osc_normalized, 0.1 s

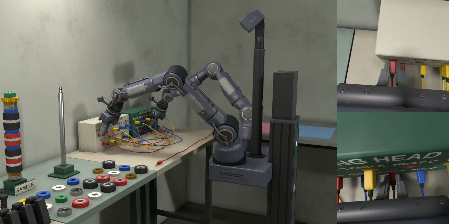R 664 -175 45, 50 0 -87, 0 -100 0, 13. L 666 330 102, 50 1 -87, -1 -100 -1, 13. Base. Camera -507 1948 526, 44 -88 -16, -90 -45 0

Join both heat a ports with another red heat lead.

[0.005, 0.000, 0.001, 0.000, 0.000, 0.000, 0.49, 0.005, -0.002, 0.001, 0.000, 0.000, 0.000, 0.49, 0.000, 0.000, 0.000]
